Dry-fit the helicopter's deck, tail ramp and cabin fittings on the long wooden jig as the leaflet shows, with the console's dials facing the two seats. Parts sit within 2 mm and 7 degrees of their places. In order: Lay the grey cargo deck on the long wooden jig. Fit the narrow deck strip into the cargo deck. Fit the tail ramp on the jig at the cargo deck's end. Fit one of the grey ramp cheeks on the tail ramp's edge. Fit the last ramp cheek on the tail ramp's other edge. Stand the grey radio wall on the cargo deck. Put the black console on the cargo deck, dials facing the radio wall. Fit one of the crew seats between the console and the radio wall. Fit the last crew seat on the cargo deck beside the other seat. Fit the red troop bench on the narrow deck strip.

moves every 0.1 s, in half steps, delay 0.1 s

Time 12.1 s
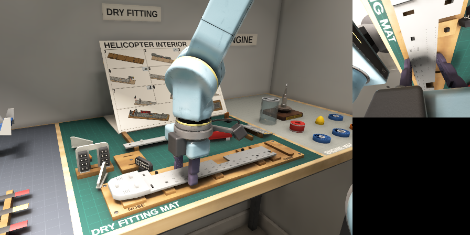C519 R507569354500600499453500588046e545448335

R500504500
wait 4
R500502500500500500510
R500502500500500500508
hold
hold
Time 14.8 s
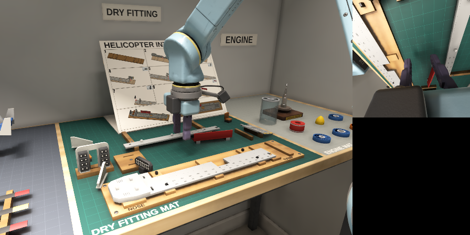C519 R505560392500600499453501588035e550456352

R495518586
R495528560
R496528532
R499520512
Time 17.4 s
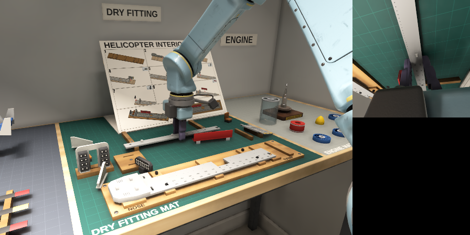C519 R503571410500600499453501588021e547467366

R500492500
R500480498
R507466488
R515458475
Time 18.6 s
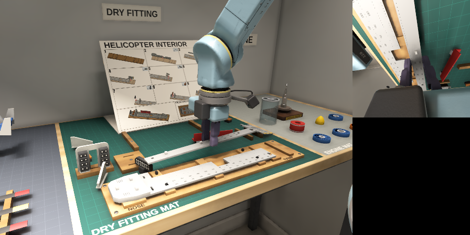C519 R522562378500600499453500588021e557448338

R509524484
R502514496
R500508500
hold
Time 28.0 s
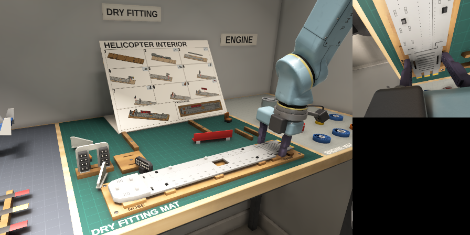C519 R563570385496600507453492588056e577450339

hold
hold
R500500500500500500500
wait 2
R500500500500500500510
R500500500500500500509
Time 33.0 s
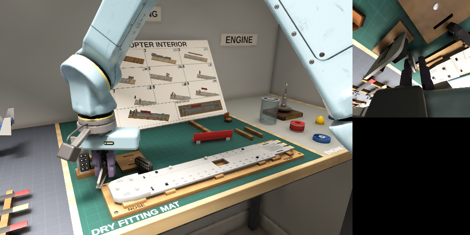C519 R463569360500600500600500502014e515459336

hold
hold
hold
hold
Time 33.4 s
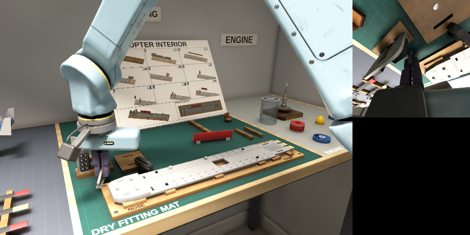C519 R463569360500600500600500502002e515459336

hold
hold
hold
R500482500
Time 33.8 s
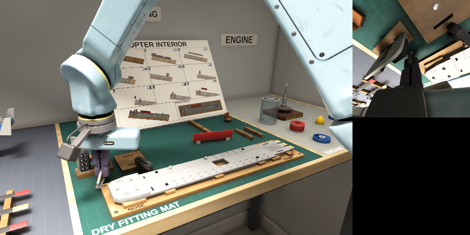C519 R463569360500600500600500502002e515459336

R502466502500498500500
R516456507500490500500
R535456514500478498500
R565462524500460500500
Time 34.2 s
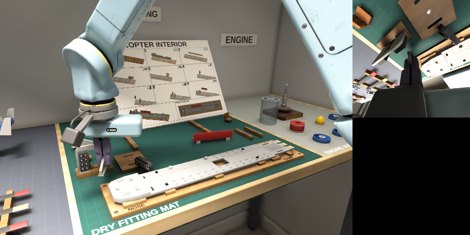C519 R465561361500600500600500508002e519456334

R590474533500444500500
R608486542500434500500
R612494542500430498500
R612496542500430498500
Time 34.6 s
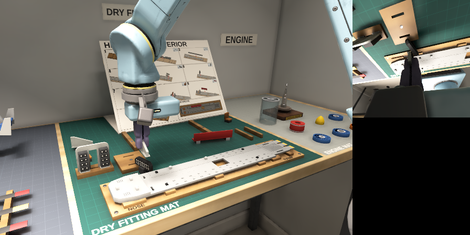C519 R489556370500600500584500555002e537450335

R608496542500432500500
R608498542500432500500
R608498540500432500500
R606496540500432500500
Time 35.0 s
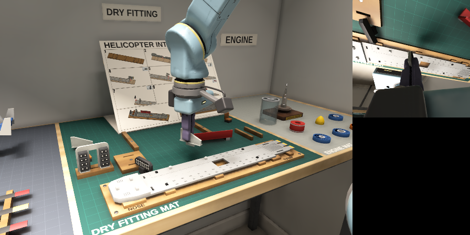C519 R512556379499600499546501589002e551447335

R604496540500434498500
R606498542500432498500e558502507
R606500540500432500500
R606502540500434500500
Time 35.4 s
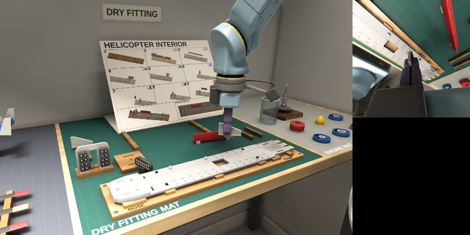C519 R532555387500600499503501600002e560447336

R600506537500438500500
R590514535500444500500
R567526526502458500500
R541532516502472500500
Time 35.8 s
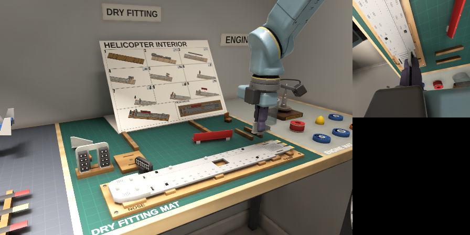C519 R554558395499600499457500590002e574450340

R518524507
R504514502
hold
hold
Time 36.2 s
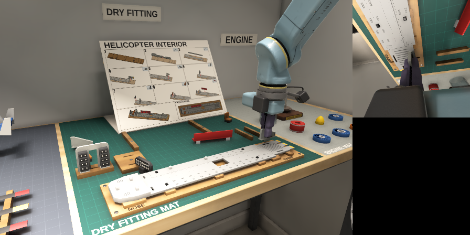C519 R557562396499600500452500588002e576452343

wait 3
R498506500498500500500
R498514500
R500516500
R500514500
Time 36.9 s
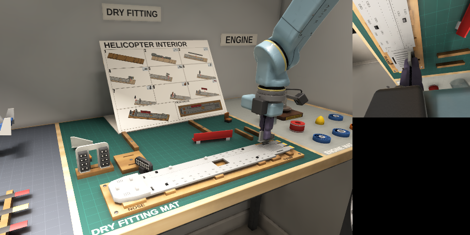C519 R557564396500600499452501588002e576453345

R500512500
R500512500
hold
hold
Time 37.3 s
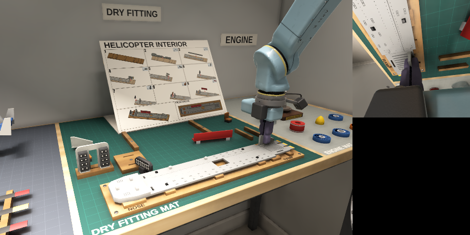C519 R557566396500600499453501588002e576454346

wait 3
R500500500500500500510
R500500500500498500506
hold
R500500500500500500500
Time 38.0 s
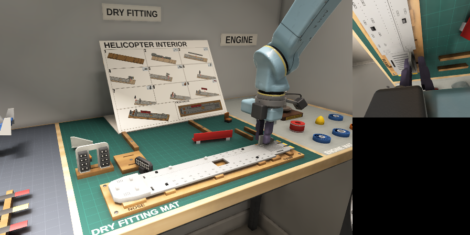C519 R557566396500600499452501588012e576454346

hold
R500500498
R502488496
R502464498
R490452499
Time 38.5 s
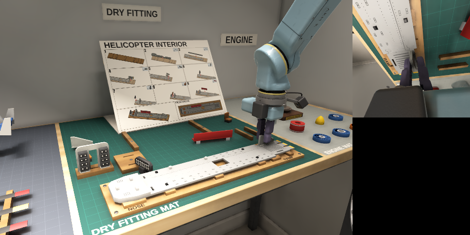C519 R557563396500600499452501588012e576452343

R470456500500502500500
R442466501500504500500
R412476501500506500500
R388486500500506500500
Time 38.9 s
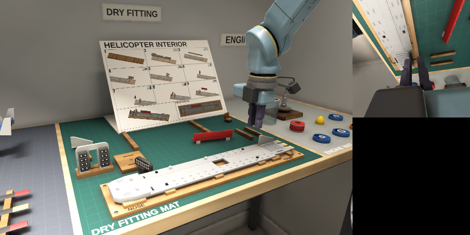C519 R548555396500600499454500589012e572450340

R376494501500508500500
R372498501500508500500
R370498501500508500500
R370500499500508500500
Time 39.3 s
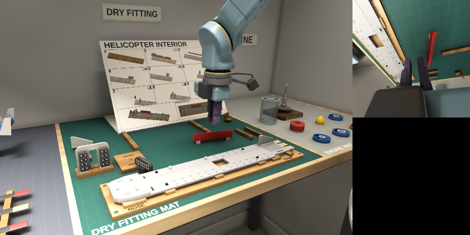C519 R517554396500600499460501592012e558452346

R370500501500508500500
R370500501500508500500
R372500501500508502500
R370500501500508502503
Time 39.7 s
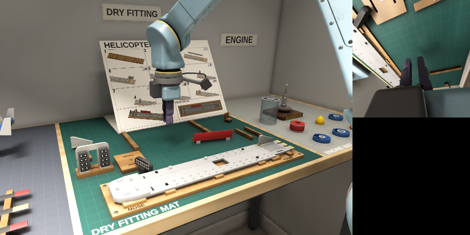C519 R488554396500600499466501594012e542459354

R372500501500508500500
R372500499502508500500
R372502499502508500500
R378506501500506500500e419558520
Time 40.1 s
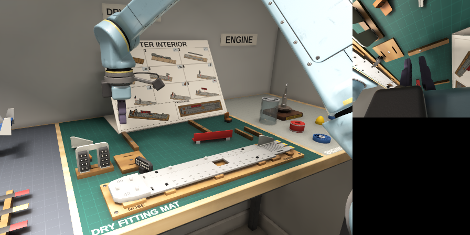C519 R463554396500600499471501596015e529466358

R388510502500506502500
R408520501502506502500
R432530498502504500500
R462530500500502500500
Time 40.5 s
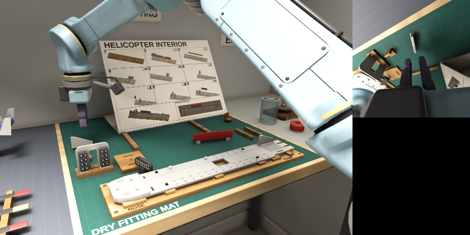C519 R440557396500600499475500597015e511479361

R486522501
R498510502
hold
hold
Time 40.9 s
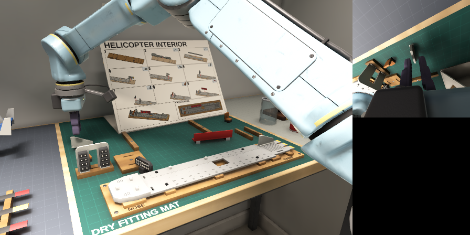C519 R437561396500600499476501597015e506484362

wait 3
R502508500
R502520500498500502500
R502532500
R502536502
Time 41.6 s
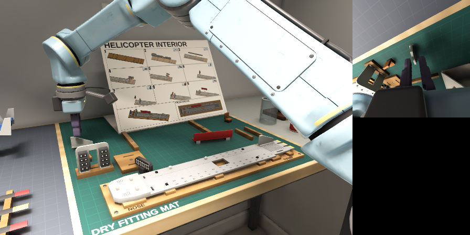C519 R437564396499600498476501597015e506485363

R500526502
R498512502
R498504502
hold
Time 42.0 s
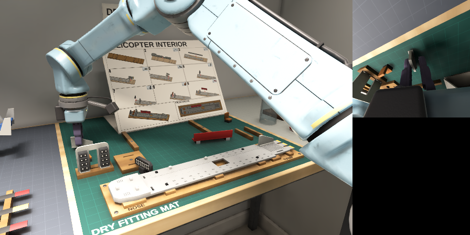C519 R437569397499600498476502597015e506487364

hold
R500500500500500500485
hold
hold
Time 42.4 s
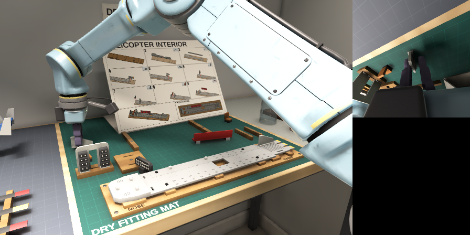C519 R437569397499600498476501597006e506487364

hold
hold
hold
hold
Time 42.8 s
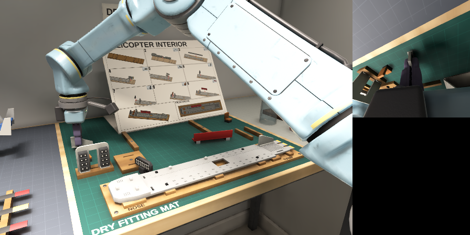C519 R437569397499600498476501597002e506487364

hold
R500482500
R504464498
R518452497
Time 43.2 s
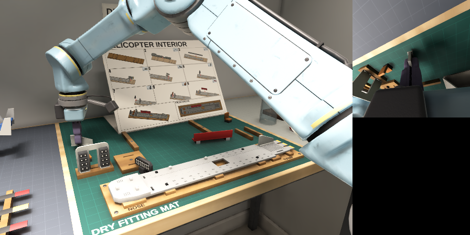C519 R438565397499600498476501597002e506485363

R536452498500498500500
R566460496500496500500
R593472491500494500500
R611482492500494500500
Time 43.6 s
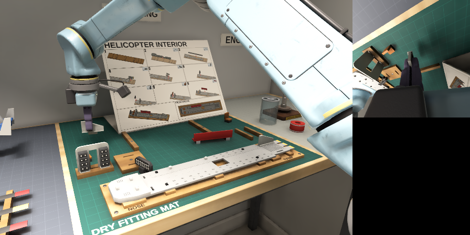C519 R451557396499600499473501596002e518473360

R619492490500494498500
R619496490500492498500
R621498490500492500500
R625498491500494500500e583460476
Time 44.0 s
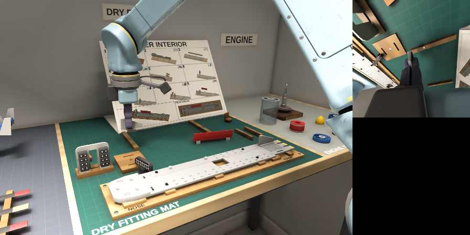C519 R474555394499600499468500595002e532464357

R621498488498494498500
R621500490500492498500
R623498489500492500500
R623498489500494500500
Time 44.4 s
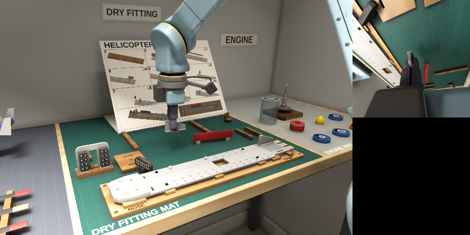C519 R505555391499600499463500593002e553453348

R621500490500494500500
R623500491500492498500
R623498491500492498500
R621500490500494500500
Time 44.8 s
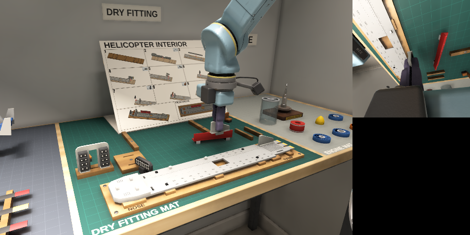C519 R532555389500600500458500591002e564448338

R617502490500494500500
R609508490498494498500
R597514491500494498500
R574524494500496500500
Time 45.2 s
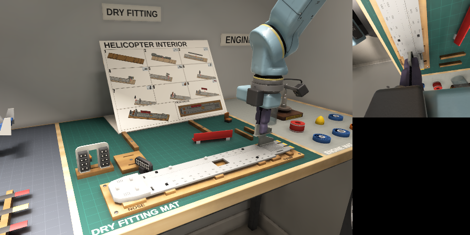C519 R553556387500600499454500589002e571447333

R548530497500498500500
R522526499
R506514500
R500506500
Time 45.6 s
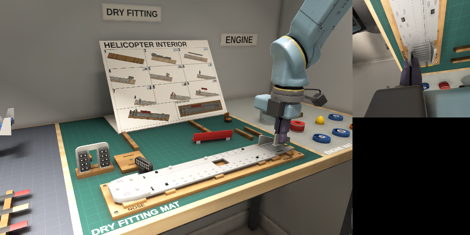C519 R562562386500600500453500588002e576448335

hold
hold
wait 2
R500508500
R500514500498500502500
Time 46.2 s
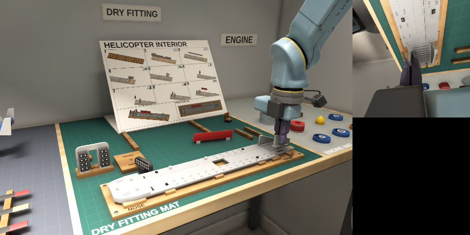C519 R562562386500600500453500588002e576449336

R500516500
R500514500
R500512500
R500510500
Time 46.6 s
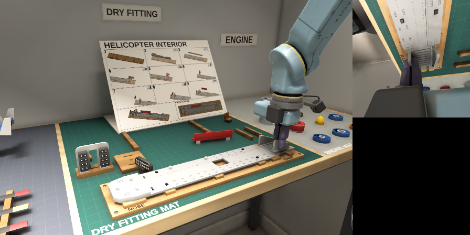C519 R562566386499600499453501588002e577450339

R500506500
hold
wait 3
R500502500500500500510
R500502500500500500506
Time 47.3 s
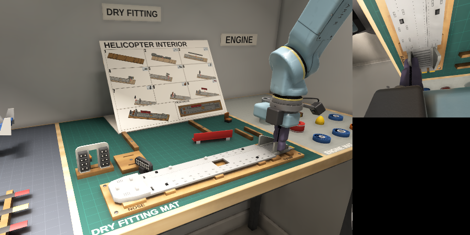C519 R562566386499600499453501588002e577450339

hold
hold
hold
R502498498
